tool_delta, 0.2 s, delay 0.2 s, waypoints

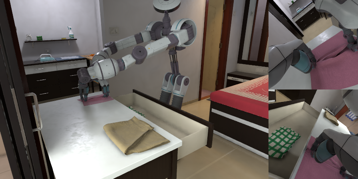R -263 515 1494, 0 100 1, 52 1 -86, 0, tips 22 55 149, 30 70 152, 6 69 151. L -412 515 1407, 0 100 0, 52 0 -85, 0, tips 22 -52 150, 30 -69 152, 6 -72 153. Base. Camera 1394, -1 30 95, 100 3 0

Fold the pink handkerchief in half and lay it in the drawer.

R500500504501501500500t500498502i500497500m500503502 L500501503499499501502t500503502i500498502m500500501 B500500500
